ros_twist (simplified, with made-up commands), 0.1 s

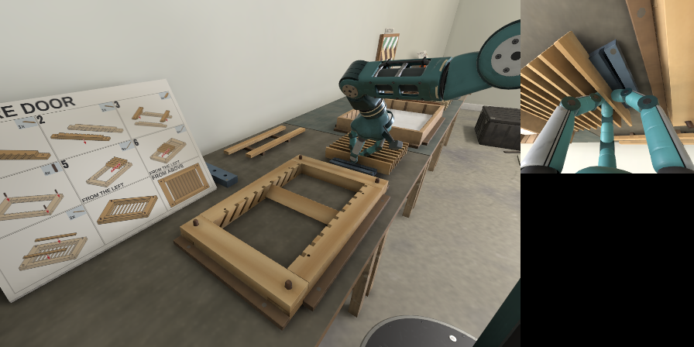R 306 -323 40, 10 -35 -93, 100 3 9, 8, tips 0 -10 153, 14 8 153, -9 5 153. Base. Camera 475 393 357, 15 -86 -48, -99 -16 -2

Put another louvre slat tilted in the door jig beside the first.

twist: {linear: {x: 0.000, y: 0.000, z: 0.000}, angular: {x: 0.00, y: 0.00, z: 0.00}}
gripper: {position: 0.000}
thumb: {thumb_x: 0.000, thumb_y: 0.039, thumb_z: -0.018}
index: {index_x: -0.048, index_y: -0.023, index_z: -0.021}
middle: {middle_x: 0.003, middle_y: -0.008, middle_z: -0.020}
cmd_vel: {linear: {x: 0.000, y: 0.000}, angular: {z: 0.00}}
